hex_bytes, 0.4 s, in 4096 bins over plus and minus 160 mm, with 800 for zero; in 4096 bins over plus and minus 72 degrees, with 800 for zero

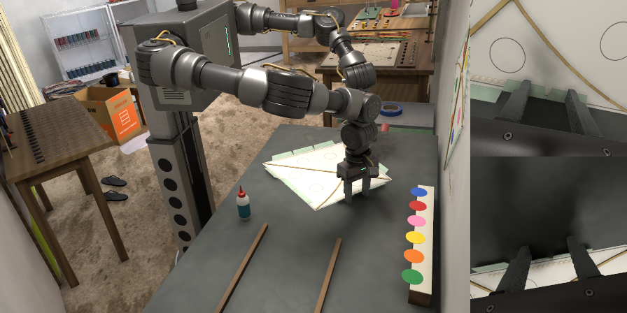R 267 694 876, 0 100 0, -92 0 -39, 50. L 341 699 1101, 0 100 0, -30 0 96, 49. Base. Camera 713, -7 50 86, 99 14 0

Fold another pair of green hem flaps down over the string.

6CC7FC7F180080380A8B18008008008008008008E7800800800
